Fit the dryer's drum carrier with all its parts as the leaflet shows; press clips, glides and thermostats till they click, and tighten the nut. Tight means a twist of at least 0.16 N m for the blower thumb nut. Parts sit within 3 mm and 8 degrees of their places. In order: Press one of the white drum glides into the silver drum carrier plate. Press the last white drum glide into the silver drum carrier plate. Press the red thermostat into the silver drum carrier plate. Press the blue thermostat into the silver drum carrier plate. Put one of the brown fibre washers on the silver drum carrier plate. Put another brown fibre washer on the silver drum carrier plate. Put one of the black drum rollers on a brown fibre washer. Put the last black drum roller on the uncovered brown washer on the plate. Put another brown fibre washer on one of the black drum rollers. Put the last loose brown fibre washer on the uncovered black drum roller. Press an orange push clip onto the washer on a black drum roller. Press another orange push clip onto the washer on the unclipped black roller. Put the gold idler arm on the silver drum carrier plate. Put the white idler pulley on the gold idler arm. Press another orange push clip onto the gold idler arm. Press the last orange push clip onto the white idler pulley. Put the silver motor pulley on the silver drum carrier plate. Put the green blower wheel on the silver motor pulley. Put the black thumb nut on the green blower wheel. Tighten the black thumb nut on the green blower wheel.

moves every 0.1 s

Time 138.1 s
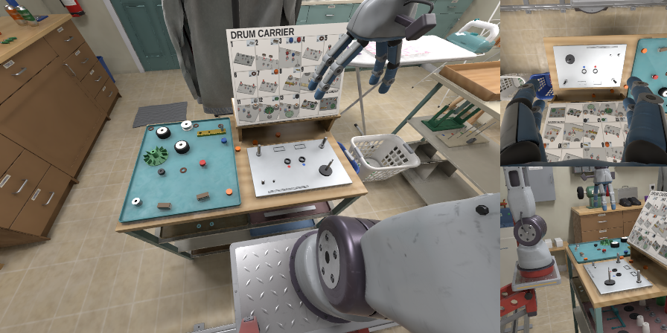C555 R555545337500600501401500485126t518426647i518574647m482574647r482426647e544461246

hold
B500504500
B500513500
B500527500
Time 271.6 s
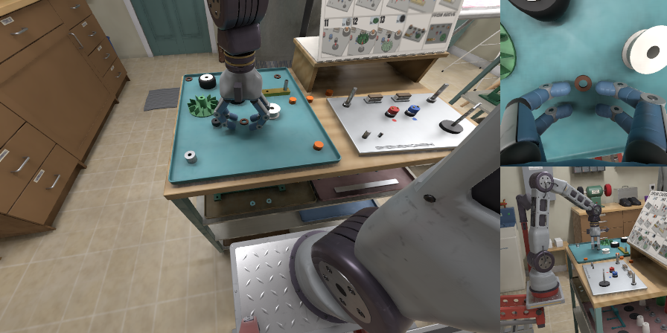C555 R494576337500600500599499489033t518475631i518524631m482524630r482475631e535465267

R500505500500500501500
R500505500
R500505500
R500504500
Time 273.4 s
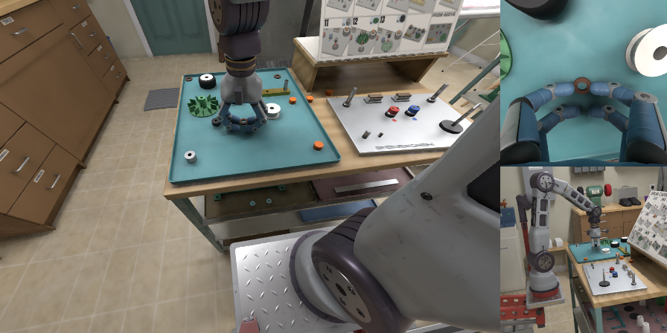C555 R494578337500600500599500489020t518481631i518516630m482513628r482487628e534465268

R501489500500501500500t500505498i500492497m500496499r500504499
R508482502500502500500t500507497i500491496m500495498r500505498
R517480504500504500500t500508496i500490495m500495498r500505498
R533483508500508500500i500490496m500497499
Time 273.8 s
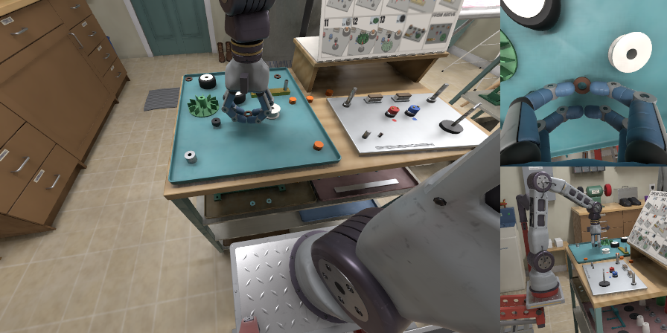C555 R498571338499600500599501485019t518481631i518516630m482508627r482492627e537464265

R545487510500511499500t500506497i500492497m500500501r500500501
R553490512500512499500t500505498i500493498m500503502r500497502
R554490511500512499500t500504498i500494497m500504502r500496502
R554490512500513500500i500495498m500504502r500496502
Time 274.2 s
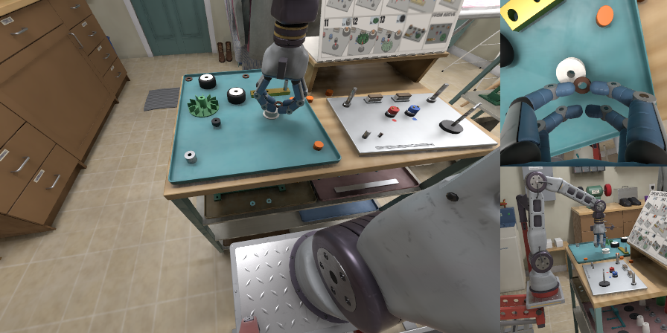C555 R519566342499600500595500469019t518481631i518516631m482510628r482490628e541464260

R554490512500513500500t500503498i500496498
R554490512500513499500t500503499m500502501r500498501
R554490512500512499500
R554490512500512499500t500502499r500498501
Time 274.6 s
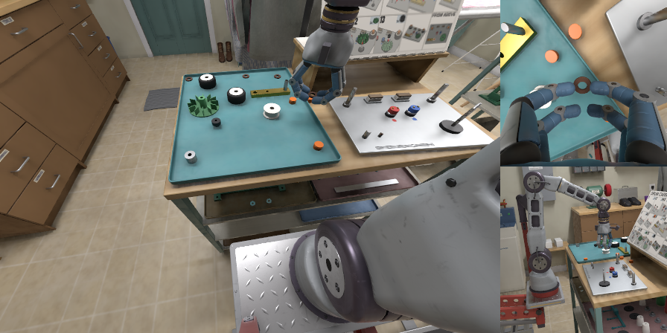C555 R541562347499600500588501452019t518481632i518516631m482512630r482488630e543464260

R554490512500513499500i500497499m500501501
R553491512500513498500
R549492511500511499500
R539493509500509499500m500501500
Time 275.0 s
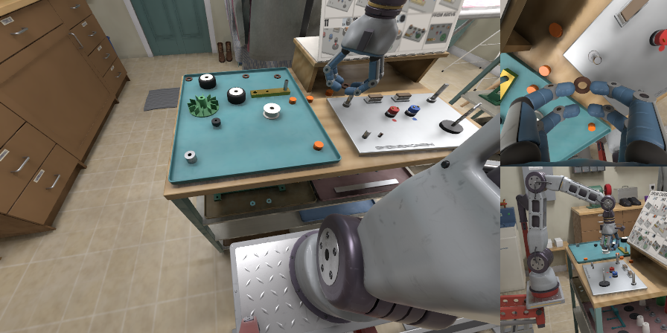C555 R562558351499600500579501438019t518481631i518517632m482513630r482486630e545464264

R527495506500506499500
R514498503500503499500
hold
hold
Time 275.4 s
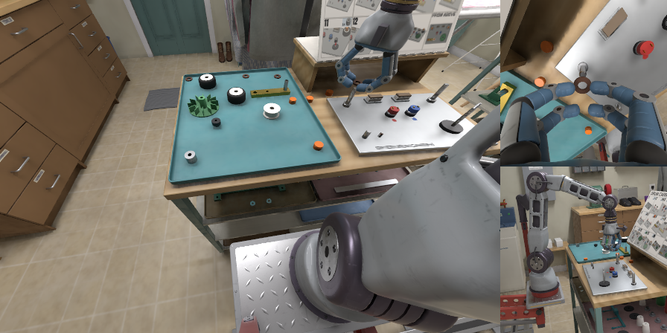C555 R567557352499600500576500435019t518481631i518517632m482514630r482486630e546464266

hold
R503506504
R506511507
R505513506
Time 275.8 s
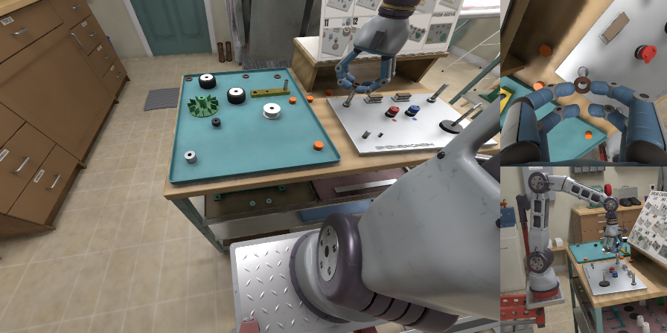C555 R569560354500600500576500435019t518481631i518517632m482514630r482486630e547465268

R502511502
R500513501
R500518500
R500522500
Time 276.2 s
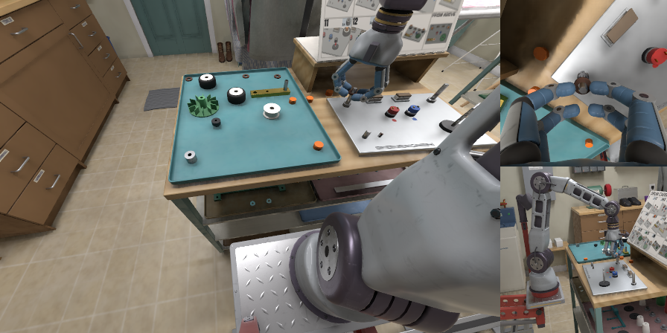C555 R569566355500600500576500435018t518482631i518516631m482514630r482486630e548465271

R500522500
R500518500
R500513500
R500508500
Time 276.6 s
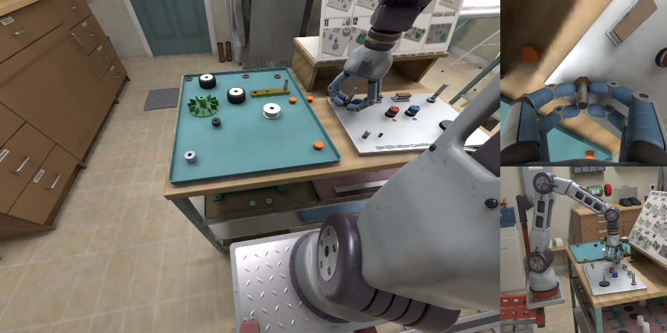C555 R569573355500600500576500435018t518482631i518516631m482514630r482486630e548466274

R500503500
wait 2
R500500500t500501500i500499500
Rt500501500i500499500
Rt500499500i500501500m500501500
R500500500r500499500
Rt500498500i500502500m500502500r500498500
Rt500497500i500503500m500505500r500495500
Rt500495500i500506500m500508500r500492500
R500498500t500495499i500507499m500509500r500491500
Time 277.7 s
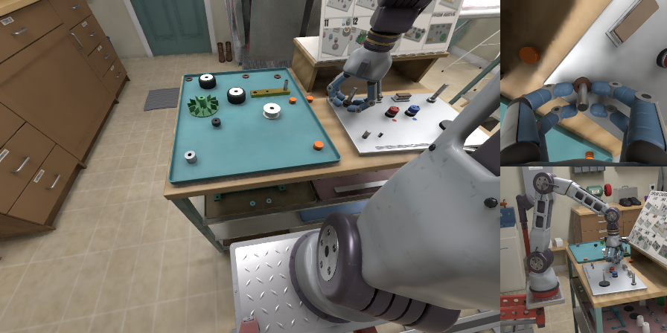C555 R569573355500600500576500435025t518478631i518519631m482518630r482482630e548466275

R500492500
R500485500t500499500i500503500
R499477501
R496471501500499500500
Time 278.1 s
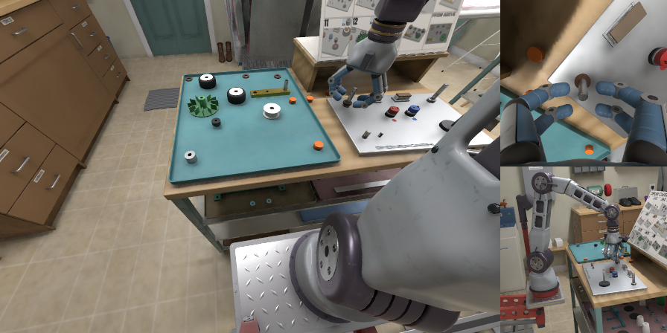C555 R569568355500600500576500435033t518475631i518524631m482525630r482476630e548465272

R486468504500497500500
R475471507500494500500
R462483512500491500500
R454496515500489500500
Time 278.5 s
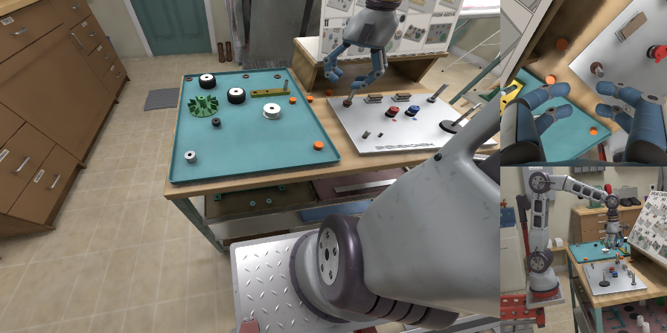C555 R559557357500600500581500441033t518475631i518524631m482525630r482476630e545465269

R449506517499487500500
R448508519500487501500
R449510522500487501500
R451509525500487501500
